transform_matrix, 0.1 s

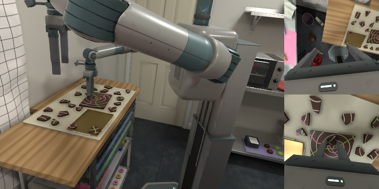R 535 -452 63, 0 -1 -100, -26 -97 1, 41. L 585 104 412, 0 0 -100, 0 -100 0, 128. Base. Camera 421 842 634, -17 -90 -40, -99 14 10
right matrix: 0.966 -0.259 0.003 0.535 -0.259 -0.966 -0.008 -0.452 0.005 0.007 -1.000 0.063; gripper: 0.041
left matrix: 1.000 0.001 -0.002 0.585 0.001 -1.000 0.002 0.104 -0.002 -0.002 -1.000 0.412; gripper: 0.128
base: 0.000 0.000 0.000

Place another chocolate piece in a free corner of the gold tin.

right matrix: 0.964 0.267 -0.003 0.527 0.267 -0.964 -0.004 -0.374 -0.004 0.003 -1.000 0.058; gripper: 0.037
left matrix: 1.000 0.001 -0.002 0.585 0.001 -1.000 0.001 0.104 -0.002 -0.001 -1.000 0.413
